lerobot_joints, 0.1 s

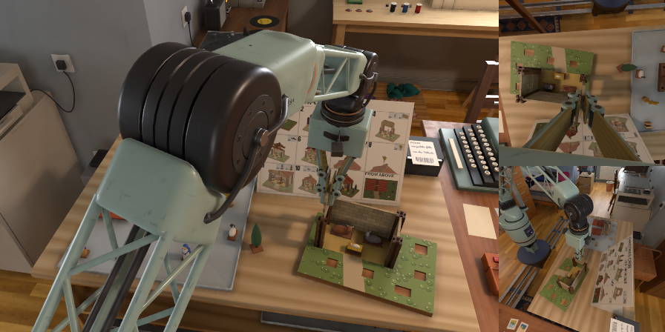R joints 22 46 70 0 65 -10, 896 -352 166, -1 1 -100, 20 98 0, 5. Torso joints 17. Base. Camera 185 -286 888, 73 13 -67, 16 -99 -2
{"j1.pos": 22.1, "j2.pos": 45.7, "j3.pos": 70.0, "j4.pos": 0.2, "j5.pos": 65.1, "j6.pos": -10.4, "grip.pos": 3, "t1.pos": 17.0, "forward.pos": 0.0, "left.pos": 0.0, "turn_left.pos": 0.0}

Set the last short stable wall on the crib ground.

{"j1.pos": 22.1, "j2.pos": 46.7, "j3.pos": 71.5, "j4.pos": 0.2, "j5.pos": 62.6, "j6.pos": -10.4, "grip.pos": 0, "t1.pos": 16.9, "forward.pos": 0.0, "left.pos": -0.1, "turn_left.pos": 0.0}
